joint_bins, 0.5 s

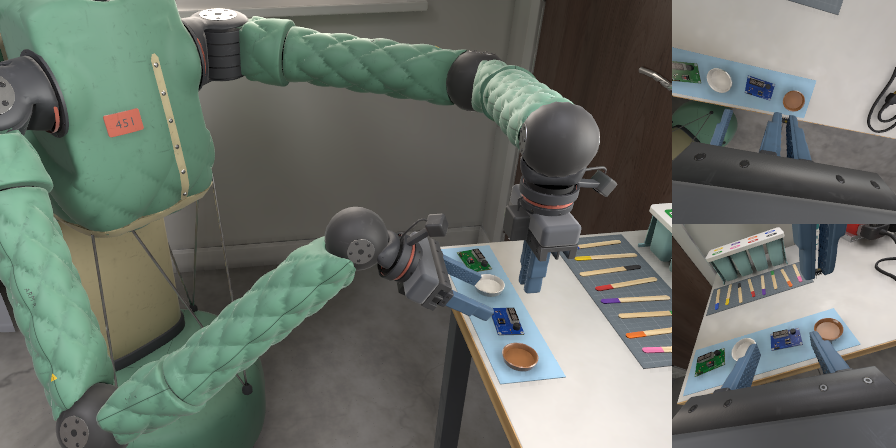R joints 43 12 -40 109 -147 70 10, 825 125 62, 61 62 -50, 71 -70 0, 70. L joints 87 30 -74 83 84 -103 -78, 900 125 129, 1 0 -100, 77 -63 0, 9. Torso joints 500. Camera 1173 -534 658, -58 60 -55, 72 69 0

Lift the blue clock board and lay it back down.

127 126 126 122 126 122 126 162 127 143 130 146 133 125 116 0 129
